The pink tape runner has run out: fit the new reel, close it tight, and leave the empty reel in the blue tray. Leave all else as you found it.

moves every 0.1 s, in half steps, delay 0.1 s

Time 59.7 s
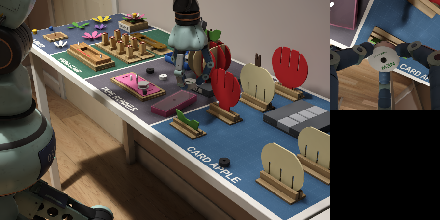C527 R509621537501600500556499417035t500474646i521512645m476513646e439510536

R441500595
R444500593
R446500592
R445500594
R445500596t500511496i491493496
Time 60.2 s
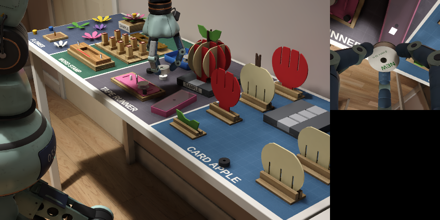C527 R493621562501600500556499417035t500474646i521512645m476513646e428506540

R445500594
R445500594
R445500594500500500500
R445504594
R449510591
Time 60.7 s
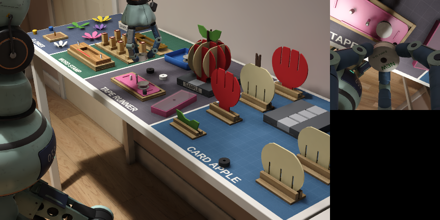C527 R477621588501600499556499417035t500474646i521512645m476513646e425505543

R458522575
R474534547
R488532523
hold
R499502502
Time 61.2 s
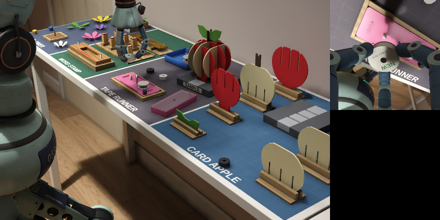C527 R469628601500600500556499417035t500474646i521512645m476513646e429507550

R500500500
hold
R502512501505500504500
R502532501510500508500
R504544500510500508500
